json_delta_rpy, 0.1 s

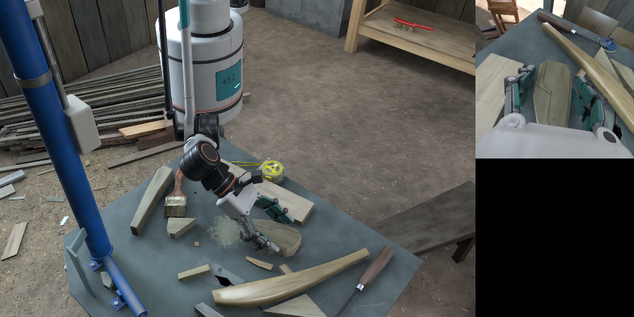R 654 -389 34, 75 22 -62, 28 -96 0, 82. Camera 1001 -901 861, -49 53 -69, 74 68 0

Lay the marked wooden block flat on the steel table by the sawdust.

{"arm": {"grip": 0.50}}
